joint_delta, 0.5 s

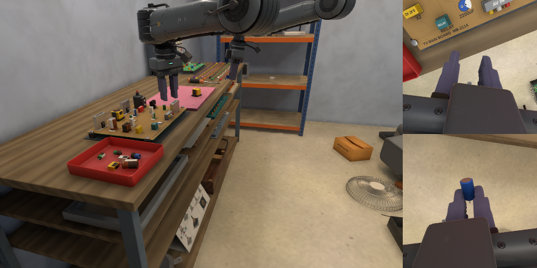R joints -31 -5 6 115 -17 -75 -33, 271 -229 880, 14 8 -99, 66 -75 3, 14. L joints -25 3 1 115 -64 -85 53, 248 189 897, 3 -3 -100, -19 -98 2, 30. Torso joints 620. Base. Camera -343 733 1127, 58 -69 -43, -77 -63 -3

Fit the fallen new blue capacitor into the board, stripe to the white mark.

R417467445472469860469486 L474399484600689409724500 B500500500
